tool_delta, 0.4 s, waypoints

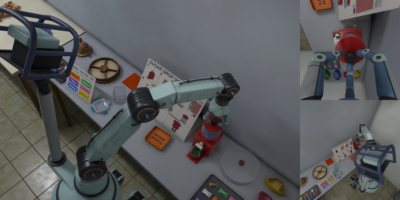R 312 1070 681, 0 100 -2, 97 1 24, 38, tips 0 -27 147, 23 14 147, -23 13 146. Base. Camera 1324, 1 80 60, 100 -1 0

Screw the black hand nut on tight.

R500502500500500402499t500500500i500500500m500500500 B500500500
